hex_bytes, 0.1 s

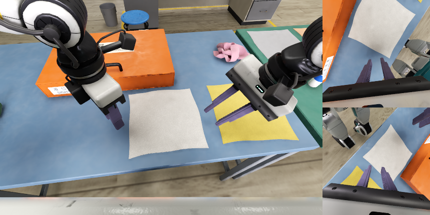R 151 357 226, -34 93 12, -61 -32 73, 37. L -126 349 206, 2 100 1, 69 -1 -72, 33. Base. Head 0 55. Camera 461, 0 82 57, 100 0 0

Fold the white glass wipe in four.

81C7E181D8527B78C0BE67FC8428288067F88C7BE8800800800800800
